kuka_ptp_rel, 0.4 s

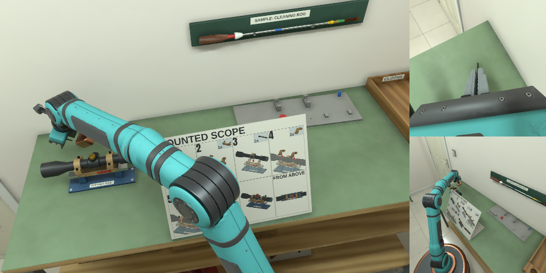R joints -41 23 77 6 50 145, 750 631 926, 33 39 -86, 93 -32 21, 4. Base. Camera -147 204 1757, 70 -6 -72, -15 -99 -7

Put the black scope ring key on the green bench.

PTP_REL {A1 -0.06, A2 0.21, A3 0.46, A4 -0.95, A5 0.21, A6 0.87}
GRIP(5.8)
